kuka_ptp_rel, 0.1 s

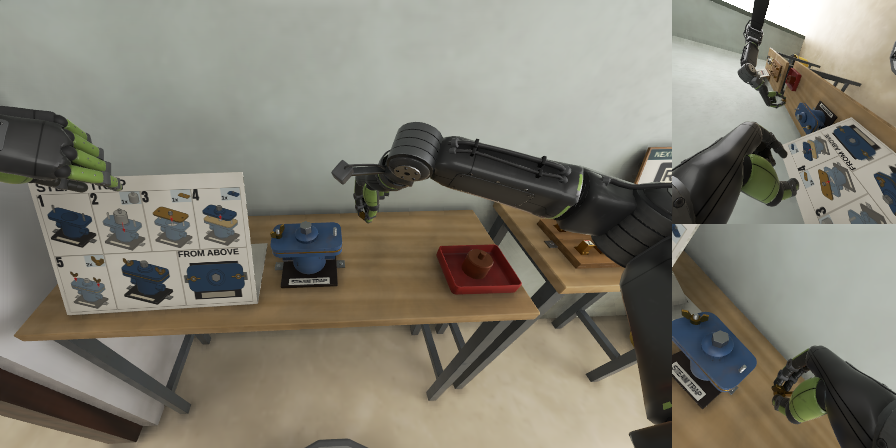R joints 90 35 -83 103 62 -74 55, 538 -83 181, -1 0 -100, 97 25 -1, 9, tips 15 34 124, 24 56 125, 6 60 125, -10 43 56, -22 42 51. L joints 54 65 -4 109 105 -95 -61, 423 325 345, 58 1 -81, -1 100 0, 20, tips 15 -22 125, 15 -71 125, 7 -44 74, -10 -40 66, -22 -39 59. Torso joints 404. Base. Head -2 43. Camera 106 -1 558, 73 -3 -68, -4 -100 0

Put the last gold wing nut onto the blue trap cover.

R: PTP_REL {A1 0.21, A2 -3.57, A3 -0.93, A4 -1.60, A5 -1.24, A6 -1.39, A7 3.69}
R: GRIP(0.0)
L: PTP_REL {A1 -0.13, A2 0.01, A3 0.04, A4 0.08, A5 -0.03, A6 0.06, A7 0.00}
L: GRIP(19.7)
